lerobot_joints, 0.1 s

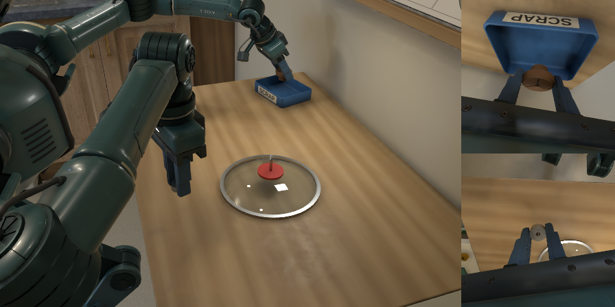R joints 110 49 -83 116 -68 103 -135, 368 -181 143, 0 0 -100, -44 90 0, 24. L joints 110 44 -117 65 -89 59 -142, 669 384 69, 49 12 -86, -25 97 -1, 46. Torso joints 244. Base. Camera 394 -703 551, 9 82 -56, 99 -11 -1
{"right_j1.pos": 109.7, "right_j2.pos": 49.0, "right_j3.pos": -83.0, "right_j4.pos": 116.5, "right_j5.pos": -68.1, "right_j6.pos": 103.0, "right_j7.pos": -135.3, "right_grip.pos": 21, "left_j1.pos": 109.8, "left_j2.pos": 43.7, "left_j3.pos": -116.8, "left_j4.pos": 65.2, "left_j5.pos": -89.3, "left_j6.pos": 59.4, "left_j7.pos": -142.4, "left_grip.pos": 42, "t1.pos": 243.8, "forward.pos": 0.0, "left.pos": 0.0, "turn_left.pos": 0.0}

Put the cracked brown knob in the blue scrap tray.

{"right_j1.pos": 109.7, "right_j2.pos": 49.0, "right_j3.pos": -83.0, "right_j4.pos": 116.5, "right_j5.pos": -68.1, "right_j6.pos": 103.0, "right_j7.pos": -135.3, "right_grip.pos": 12, "left_j1.pos": 109.6, "left_j2.pos": 43.9, "left_j3.pos": -117.1, "left_j4.pos": 66.3, "left_j5.pos": -89.9, "left_j6.pos": 58.9, "left_j7.pos": -141.3, "left_grip.pos": 33, "t1.pos": 243.8, "forward.pos": -0.1, "left.pos": 0.0, "turn_left.pos": 0.0}
